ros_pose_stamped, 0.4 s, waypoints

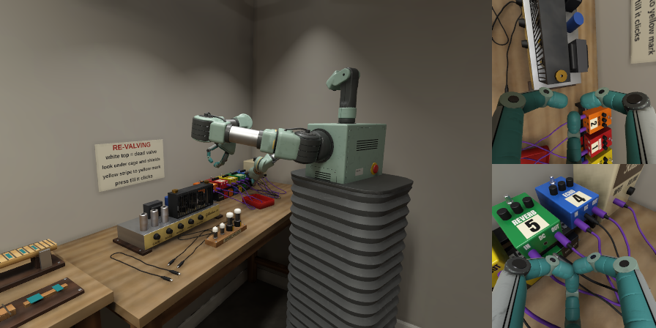R 737 -98 91, 77 -32 -56, -59 -67 -44, 2, tips 0 -9 127, 9 2 132, -9 2 132. L 510 317 261, 37 45 -82, 52 63 58, 19, tips 0 18 132, 16 -9 132, -15 -9 132. Base. Camera -562 928 482, 79 -59 -17, -60 -80 1
right_pose: {position: {x: 0.7375, y: -0.0977, z: 0.0909}, orientation: {x: -0.784, y: 0.404, z: -0.470, w: 0.041}}
right_gripper: {position: 0.0022}
right_thumb: {thumb_x: 0.0000, thumb_y: -0.0090, thumb_z: 0.1266}
right_index: {index_x: 0.0093, index_y: 0.0019, index_z: 0.1320}
right_middle: {middle_x: -0.0085, middle_y: 0.0020, middle_z: 0.1321}
left_pose: {position: {x: 0.5100, y: 0.3167, z: 0.2612}, orientation: {x: 0.324, y: 0.896, z: 0.285, w: 0.102}}
left_gripper: {position: 0.0193}
left_thumb: {thumb_x: 0.0000, thumb_y: 0.0177, thumb_z: 0.1324}
left_index: {index_x: 0.0156, index_y: -0.0087, index_z: 0.1324}
left_middle: {middle_x: -0.0150, middle_y: -0.0088, middle_z: 0.1322}
base: {forward: 0.0000, left: 0.0000, turn_left: 0.000}

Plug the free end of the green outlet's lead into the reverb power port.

right_pose: {position: {x: 0.7495, y: -0.0916, z: 0.0749}, orientation: {x: -0.785, y: 0.400, z: -0.471, w: 0.044}}
right_gripper: {position: 0.0000}
right_thumb: {thumb_x: 0.0000, thumb_y: -0.0065, thumb_z: 0.1264}
right_index: {index_x: -0.0057, index_y: -0.0032, index_z: 0.1196}
right_middle: {middle_x: 0.0068, middle_y: -0.0036, middle_z: 0.1197}
left_pose: {position: {x: 0.5101, y: 0.3160, z: 0.2614}, orientation: {x: 0.324, y: 0.896, z: 0.286, w: 0.102}}
left_gripper: {position: 0.0197}
left_thumb: {thumb_x: 0.0000, thumb_y: 0.0180, thumb_z: 0.1315}
left_index: {index_x: 0.0158, index_y: -0.0089, index_z: 0.1326}
left_middle: {middle_x: -0.0152, middle_y: -0.0090, middle_z: 0.1324}
base: {forward: -0.0001, left: 0.0000, turn_left: 0.000}
